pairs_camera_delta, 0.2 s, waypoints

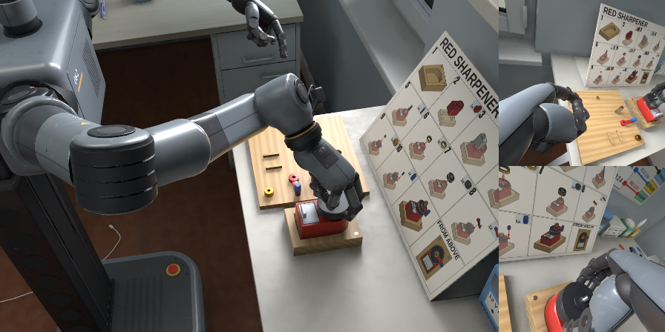R 156 63 936, 6 70 72, 72 47 -52, 53, tips 16 11 123, 27 81 125, 6 80 124, -13 40 60. L 13 -261 1134, -14 98 -14, -96 -17 -23, 0, tips 35 -77 94, 30 -110 121, 6 -40 65, -13 -37 60. Base. Camera 1690, -7 -70 -71

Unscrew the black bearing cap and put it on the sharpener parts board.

R: position x=+0 y=-1 z=+0 rotation rx=-1.7 ry=-19.2 rz=-20.4 grip=-15 thumb thumb_x=+1 thumb_y=+15 thumb_z=-2 index index_x=-1 index_y=-9 index_z=-1 middle middle_x=+0 middle_y=-9 middle_z=-2 ring ring_x=+0 ring_y=+1 ring_z=-3 | L: position x=+1 y=+0 z=+0 rotation rx=+0.0 ry=+0.0 rz=+0.1 thumb thumb_x=+0 thumb_y=+0 thumb_z=+0 index index_x=+0 index_y=+0 index_z=+0 middle middle_x=+0 middle_y=+0 middle_z=+0 ring ring_x=+0 ring_y=+0 ring_z=+0 | base forward=+0 left=+0 turn_left=+0.0
